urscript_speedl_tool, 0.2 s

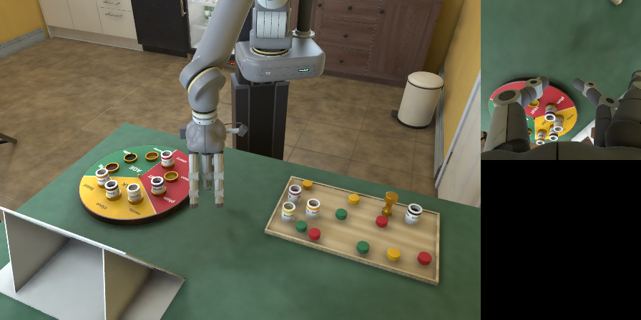R -88 661 805, 0 100 0, 2 0 -100, 45, tips 0 -36 176, 30 125 157, 0 33 178, -30 124 157. Base. Camera 769, 0 60 80, 100 1 0

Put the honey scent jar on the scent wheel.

speedl(in_tool([0.234, 0.054, 0.001, 0.00, 0.00, 0.00]), a=5)
rq_move(179)
set_thumb([0.000, 0.000, 0.000])
set_index([0.000, 0.000, 0.000])
set_middle([0.000, 0.000, 0.000])
set_ring([0.000, 0.000, 0.000])
set_base([0.000, 0.000, 0.00])
